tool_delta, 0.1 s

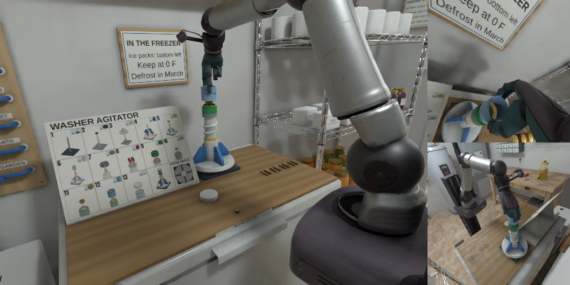R -22 97 903, 0 100 0, -12 0 99, 52, tips 15 13 124, 24 80 125, 6 80 125, -11 43 56, -22 42 51. Base. Camera 432, -1 33 95, 100 4 0

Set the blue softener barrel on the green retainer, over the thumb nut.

R500501515500500500485t501512499i499494499m500494499r500500500l500500500
